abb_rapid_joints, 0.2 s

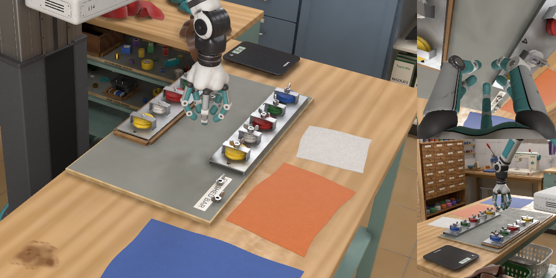R joints 9 41 103 1 37 13, 586 -80 102, 0 1 -100, 92 -40 -1, 42, tips 0 -29 147, 28 -9 147, 17 24 147, -17 23 147, -28 -9 147. Torso joints 806. Camera 1429 -1388 997, -45 72 -53, 82 57 7
MoveAbsJ [9.1,40.5,102.8,1.2,36.8,13.2], vmax, fine, tool0;
g_MoveTo 42.3;
Set_thumb [0.0,-29.4,146.5];
Set_index [27.6,-9.1,146.6];
Set_middle [17.0,23.7,146.8];
Set_ring [-16.8,23.5,146.9];
Set_little [-27.9,-8.9,146.9];
Set_torso [805.7];

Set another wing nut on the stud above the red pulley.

MoveAbsJ [12.2,45.6,93.1,0.4,41.3,4.3], vmax, fine, tool0;
g_MoveTo 42.4;
Set_thumb [0.0,-29.6,146.6];
Set_index [28.1,-9.0,147.2];
Set_middle [16.9,23.7,146.8];
Set_ring [-17.0,23.8,147.0];
Set_little [-28.3,-8.9,147.0];
